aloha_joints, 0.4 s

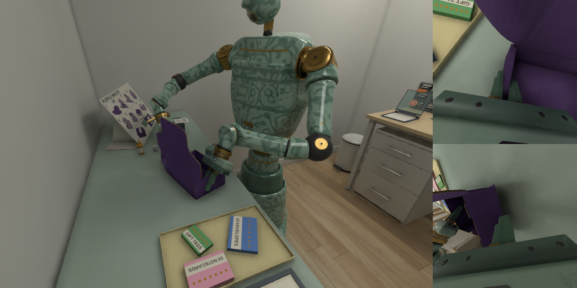R joints 57 50 -68 97 107 -66 56, 487 -168 875, 10 57 -82, -2 -82 -57, 0. L joints 40 28 -60 104 41 -94 88, 515 125 834, 57 -1 -82, -2 -100 -1, 9. Torso joints 343. Base. Camera 865 596 1314, -58 -67 -46, -76 65 -1
[0.706, 0.489, -1.051, 1.819, 0.720, -1.647, 1.537, 0.08, 1.003, 0.869, -1.194, 1.687, 1.864, -1.148, 0.972, 0.00, 0.343, 0.000, 0.000, 0.000]

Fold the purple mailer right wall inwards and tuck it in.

[0.708, 0.486, -1.052, 1.813, 0.726, -1.646, 1.533, 0.00, 1.014, 0.880, -1.193, 1.703, 1.872, -1.159, 0.987, 0.00, 0.343, 0.000, 0.000, 0.000]
